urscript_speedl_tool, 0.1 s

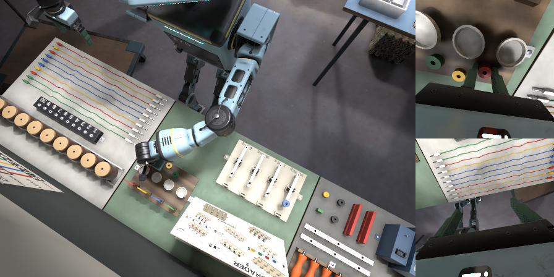R -492 726 636, 0 100 0, -88 0 48, 110. L -239 1085 224, 0 100 -1, -87 1 49, 30. Base. Camera 1107, 0 95 31, 100 0 0

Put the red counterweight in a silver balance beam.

speedl(in_tool([0.000, 0.000, 0.000, 0.00, 0.00, 0.00]), a=5) # right
rq_move(0) # right
speedl(in_tool([0.000, 0.000, 0.000, 0.00, 0.00, 0.00]), a=5) # left
rq_move(254) # left
set_base([0.000, 0.000, 0.00])
